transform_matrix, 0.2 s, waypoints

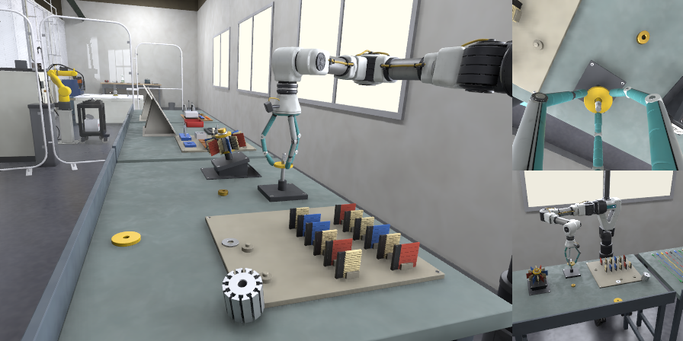R 418 -508 940, -1 0 -100, -9 -100 0, 51, tips 0 -30 198, 27 18 198, -28 18 198. Base. Camera 906 382 1179, -40 -88 -25, -92 40 4
matrix: 0.996 -0.086 -0.007 0.418 -0.086 -0.996 0.000 -0.508 -0.007 0.000 -1.000 0.940; gripper: 0.051; thumb: 0.000 -0.030 0.198; index: 0.027 0.018 0.198; middle: -0.028 0.018 0.198
base: 0.000 0.000 0.000

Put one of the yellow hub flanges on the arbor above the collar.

matrix: 0.996 -0.086 -0.005 0.418 -0.086 -0.996 0.000 -0.508 -0.005 0.000 -1.000 0.903; gripper: 0.036; thumb: 0.000 -0.007 0.192; index: -0.010 -0.001 0.184; middle: 0.009 0.000 0.185
